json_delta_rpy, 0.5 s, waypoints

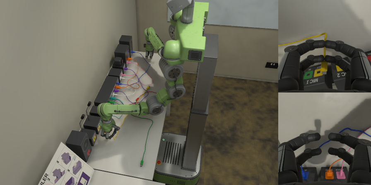R 356 -521 925, 0 0 -100, -1 100 0, 14, tips 19 -15 131, 18 15 131, -18 15 131, -18 -15 131. L 434 379 924, 0 1 -100, 35 94 1, 0, tips 18 6 132, 18 -6 132, -18 -8 131, -18 8 131. Base. Camera -31 1261 2249, 20 -69 -70, -97 -24 -4

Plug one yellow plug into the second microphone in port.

{"right": {"position": {"x": 0.1, "y": 0.3, "z": 0.1}, "grip": 0.12, "thumb": {"thumb_x": 0.0, "thumb_y": 0.1, "thumb_z": -0.7}, "index": {"index_x": 0.0, "index_y": 0.0, "index_z": -0.3}, "middle": {"middle_x": 0.0, "middle_y": 0.3, "middle_z": -0.5}, "ring": {"ring_x": 0.0, "ring_y": -0.5, "ring_z": -0.2}}, "left": {"position": {"x": 20.5, "y": 27.6, "z": -41.0}, "rotation": {"roll": -0.2, "pitch": -0.4, "yaw": 21.8}, "thumb": {"thumb_x": 0.1, "thumb_y": -18.8, "thumb_z": -16.0}, "index": {"index_x": 0.0, "index_y": 28.0, "index_z": -24.0}, "middle": {"middle_x": 0.0, "middle_y": 25.0, "middle_z": -20.0}, "ring": {"ring_x": 0.0, "ring_y": -25.0, "ring_z": -19.0}}, "base": {"forward": 0.2, "left": 0.0, "turn_left": 0.0}}
